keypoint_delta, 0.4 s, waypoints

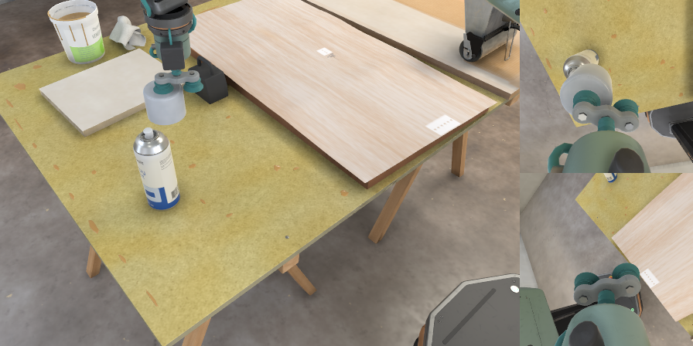R 414 269 802, -56 73 -40, -24 32 92, 40. L -138 415 626, -2 100 0, 99 2 14, 0. Camera 671, -1 70 72, 100 1 0

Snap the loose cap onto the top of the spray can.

R500500500 L462504488504500501504500501
